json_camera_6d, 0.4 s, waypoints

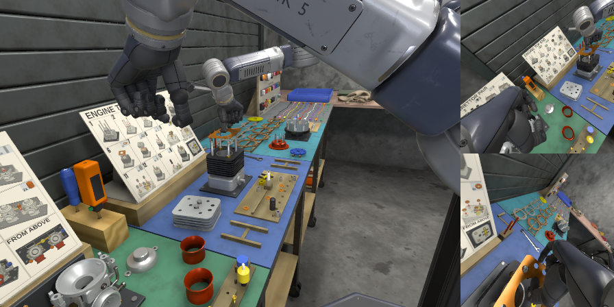R -8 -79 924, 6 93 37, 31 -37 87, 20, tips 16 23 107, 17 70 108, 7 45 63, -10 42 56, -22 41 51. L -85 -38 377, 16 86 48, 71 24 -66, 8, tips 17 -30 106, 18 -63 108, 7 -43 74, -10 -40 66, -21 -39 59. Base. Camera 457, -4 -93 -37
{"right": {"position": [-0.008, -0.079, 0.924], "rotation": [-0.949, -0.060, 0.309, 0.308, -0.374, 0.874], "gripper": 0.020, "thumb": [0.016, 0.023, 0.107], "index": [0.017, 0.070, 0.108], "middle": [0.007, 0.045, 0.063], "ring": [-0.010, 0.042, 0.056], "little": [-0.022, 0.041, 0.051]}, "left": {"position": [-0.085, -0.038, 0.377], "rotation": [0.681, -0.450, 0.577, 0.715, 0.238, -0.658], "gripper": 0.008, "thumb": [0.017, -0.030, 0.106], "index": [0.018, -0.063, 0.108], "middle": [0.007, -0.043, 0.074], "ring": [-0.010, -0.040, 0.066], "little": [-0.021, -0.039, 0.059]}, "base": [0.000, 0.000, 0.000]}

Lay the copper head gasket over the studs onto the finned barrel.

{"right": {"position": [-0.008, -0.076, 0.926], "rotation": [-0.949, -0.061, 0.309, 0.309, -0.374, 0.874], "gripper": 0.005, "thumb": [0.017, 0.032, 0.104], "index": [0.018, 0.062, 0.105], "middle": [0.007, 0.045, 0.063], "ring": [-0.010, 0.043, 0.056], "little": [-0.021, 0.041, 0.051]}, "left": {"position": [-0.085, -0.038, 0.377], "rotation": [0.683, -0.448, 0.577, 0.713, 0.236, -0.660], "gripper": 0.008, "thumb": [0.017, -0.030, 0.106], "index": [0.018, -0.063, 0.108], "middle": [0.007, -0.043, 0.074], "ring": [-0.010, -0.040, 0.066], "little": [-0.021, -0.039, 0.059]}, "base": [0.000, 0.000, 0.000]}
